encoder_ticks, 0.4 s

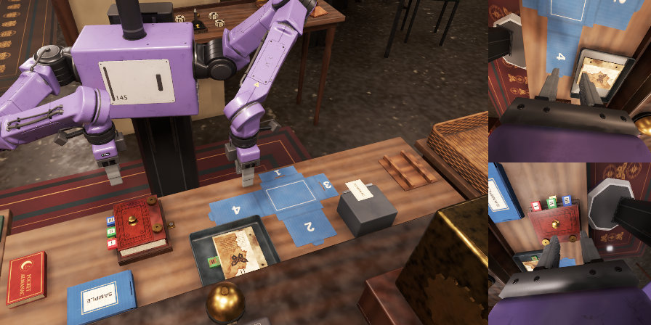R joints 81 25 114 108 30 145 97, 419 -39 205, 0 0 -100, -96 -29 0, 40. L joints 165 43 11 122 -33 -72 -21, 420 293 173, 0 0 -100, 97 26 0, 40. Torso joints 707. Base. Camera 1093 243 869, -72 5 -69, 7 100 0
2966,2332,3340,3282,2393,3694,3151,40,3922,2537,2178,3435,1676,1227,1805,40,707,0,0,2048

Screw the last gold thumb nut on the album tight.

done
